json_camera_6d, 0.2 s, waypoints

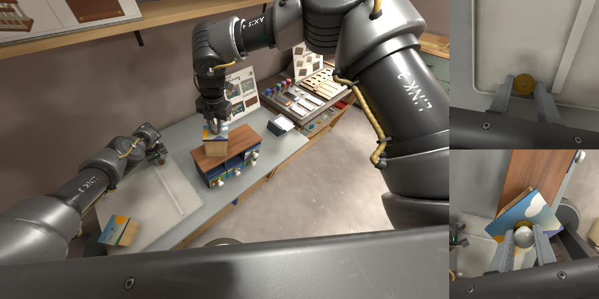R -36 -83 588, 0 59 81, 91 33 -24, 26. L -372 72 911, 0 59 81, -81 47 -35, 31. Base. Camera 795, 0 -59 -81
{"right": {"position": [-0.036, -0.083, 0.588], "rotation": [0.405, -0.741, 0.536, 0.914, 0.325, -0.241], "gripper": 0.026}, "left": {"position": [-0.372, 0.072, 0.911], "rotation": [0.582, 0.656, -0.480, -0.813, 0.469, -0.346], "gripper": 0.031}, "base": [0.000, 0.000, 0.000]}

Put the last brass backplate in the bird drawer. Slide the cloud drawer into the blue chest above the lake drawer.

{"right": {"position": [-0.036, -0.081, 0.589], "rotation": [0.644, -0.617, 0.452, 0.765, 0.523, -0.375], "gripper": 0.000}, "left": {"position": [-0.372, 0.070, 0.907], "rotation": [0.586, 0.654, -0.479, -0.810, 0.472, -0.348], "gripper": 0.000}, "base": [0.000, 0.000, 0.000]}
